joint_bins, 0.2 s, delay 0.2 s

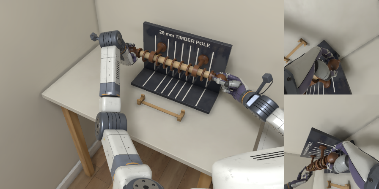R joints 69 15 -72 81 33 -25 143, 681 153 181, 14 99 1, 93 -13 -36, 20, tips 15 30 123, 23 64 124, 5 66 124, -10 40 63, -21 39 56. L joints 63 40 -3 57 41 -89 156, 729 544 182, 96 -13 -26, 26 -3 97, 34, tips 14 -23 124, 24 -72 125, 6 -72 125, -10 -41 63, -21 -39 57. Torso joints 637. Base. Camera -138 130 866, 65 28 -71, 38 -93 -2

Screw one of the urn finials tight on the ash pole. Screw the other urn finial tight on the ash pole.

134 120 138 105 200 92 114 14 128 125 131 128 130 129 128 130 129 128 128 126 128 128 127 98 106 162 135 167 188 76 49 128 132 130 128 126 129 129 126 129 128 128 127 128 128 127 128 128 128 128
